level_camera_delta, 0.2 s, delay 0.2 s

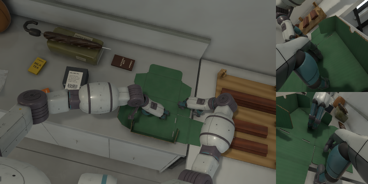R 407 1328 519, -10 99 5, -91 -11 39, 30, tips 25 24 133, 24 92 135, 9 55 93. L 205 1319 485, 3 99 13, -99 1 17, 71, tips 20 -13 153, 28 -105 154, 6 -105 154. Base. Camera 1342, 8 90 42, 100 -9 0

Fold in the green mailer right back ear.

R498516505500500500501t500500500i500500500m500499499 L496517500500501501502t501502500i502500501m500500500 B500500500
